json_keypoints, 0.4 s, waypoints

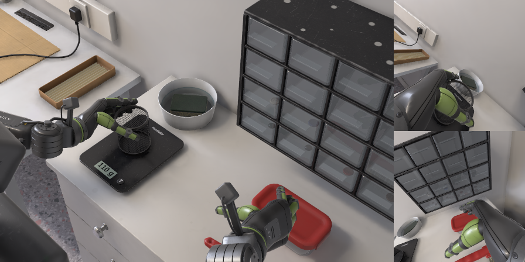R 425 -210 229, 39 71 -59, 87 -48 0, 96, tips 15 -12 123, 21 106 124, 4 106 125, -13 107 122, -28 104 102. L 501 206 107, 71 -58 -40, -63 -77 1, 96, tips 15 12 123, 21 -106 124, 4 -106 125, -13 -107 122, -28 -104 102. Camera -70 -542 1017, 51 48 -72, 68 -73 -1
{"right": {"points": [377.7, -294.6, 299.5, 374.3, -181.5, 229.0, 475.7, -237.8, 229.4], "thumb": [14.9, -12.0, 123.1], "index": [21.1, 105.6, 124.2], "middle": [3.9, 106.3, 125.3], "ring": [-12.6, 106.7, 121.6], "little": [-28.2, 104.3, 102.2]}, "left": {"points": [416.3, 276.5, 154.1, 464.7, 161.6, 107.1, 538.1, 251.4, 106.1], "thumb": [14.9, 12.2, 123.0], "index": [21.4, -105.9, 124.2], "middle": [4.2, -106.4, 125.3], "ring": [-12.6, -106.8, 121.8], "little": [-27.8, -104.3, 102.1]}}

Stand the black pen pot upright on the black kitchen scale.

{"right": {"points": [377.4, -294.7, 299.5, 374.1, -181.6, 229.0, 475.6, -237.8, 229.5]}, "left": {"points": [410.6, 280.9, 245.0, 453.6, 171.0, 183.1, 526.8, 261.0, 182.9], "index": [21.4, -105.6, 123.7], "middle": [4.3, -106.6, 125.3], "ring": [-12.5, -106.5, 121.8], "little": [-27.6, -104.4, 102.4]}}
